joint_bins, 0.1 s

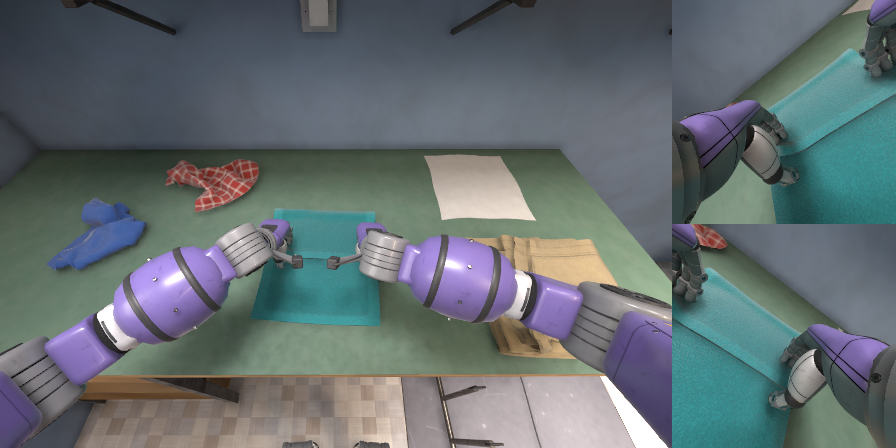R joints 56 32 -75 105 7 -75 77, 461 -65 28, 6 0 -100, 100 -4 6, 50, tips 15 14 124, 21 79 125, 4 80 126, -13 79 122. L joints 40 36 -52 107 9 -66 54, 470 124 28, 6 0 -100, -100 6 -6, 50, tips 15 -14 124, 21 -79 125, 4 -79 125, -12 -80 122. Torso joints 494. Base. Head 0 52. Camera 126 0 580, 61 0 -79, 0 -100 0

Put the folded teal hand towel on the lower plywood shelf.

128 127 128 127 128 129 128 134 128 128 128 128 128 128 128 128 128 128 128 128 128 128 128 127 128 129 128 133 128 128 128 128 128 128 128 128 128 128 128 128 128 128 128 128 128 128
